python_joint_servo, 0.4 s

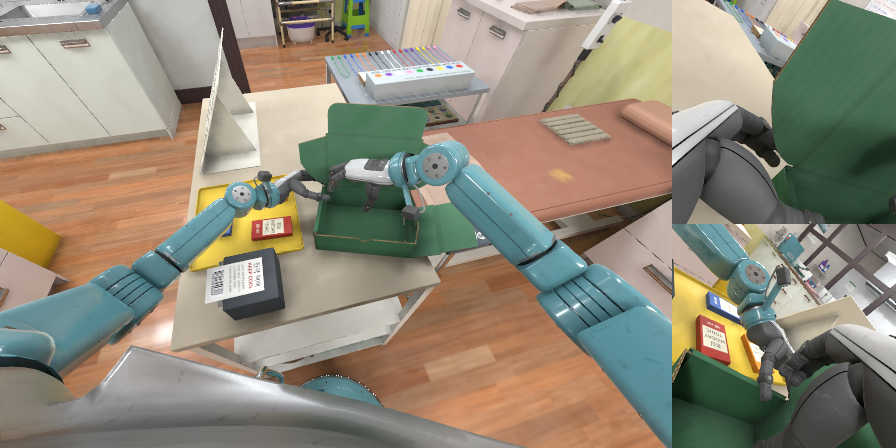R joints 59 14 -54 84 70 -54 -28, 530 65 130, 11 29 -95, 25 92 31, 78, tips 15 -1 125, 21 91 126, 4 91 126. L joints 31 29 -29 76 94 -30 26, 597 138 71, 13 -96 -27, -97 -18 18, 62, tips 18 -8 125, 21 -84 126, 4 -84 125. Torso joints 288. Base. Head 12 54. Camera 146 15 553, 57 12 -81, 21 -98 0
right.servo_j([1.023, 0.251, -0.950, 1.466, 1.227, -0.938, -0.492])
right.gripper.move(0.078)
right.move_thumb(0.015, -0.001, 0.125)
right.move_index(0.021, 0.091, 0.126)
right.move_middle(0.004, 0.091, 0.126)
left.servo_j([0.545, 0.508, -0.501, 1.334, 1.633, -0.527, 0.449])
left.gripper.move(0.062)
left.move_thumb(0.018, -0.008, 0.125)
left.move_index(0.021, -0.084, 0.126)
left.move_middle(0.004, -0.084, 0.125)
torso.move(0.288)
base.move(0.000, 0.000, 0.000)
head.move(0.208, 0.944)

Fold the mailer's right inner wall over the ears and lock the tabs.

right.servo_j([0.915, 0.383, -0.847, 1.600, 1.135, -0.916, -0.193])
right.gripper.move(0.095)
right.move_thumb(0.015, -0.012, 0.124)
right.move_index(0.021, 0.105, 0.124)
right.move_middle(0.004, 0.106, 0.126)
left.servo_j([0.535, 0.498, -0.494, 1.322, 1.644, -0.526, 0.406])
left.gripper.move(0.046)
left.move_thumb(0.000, -0.014, 0.123)
